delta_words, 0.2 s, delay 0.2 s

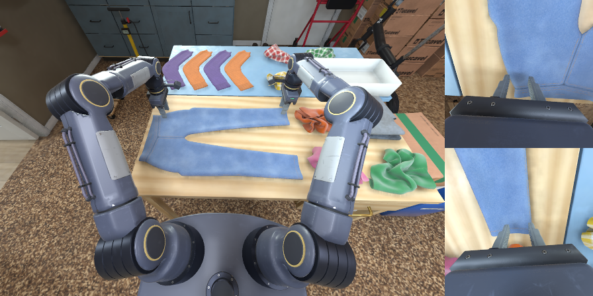R 285 598 605, 0 100 0, 4 0 100, 40. L -264 597 581, 0 100 0, -3 0 -100, 40. Base. Camera 1438, 0 84 54, 100 0 0

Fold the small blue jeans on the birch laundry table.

R right 1 down 10 L down 10 B500500500
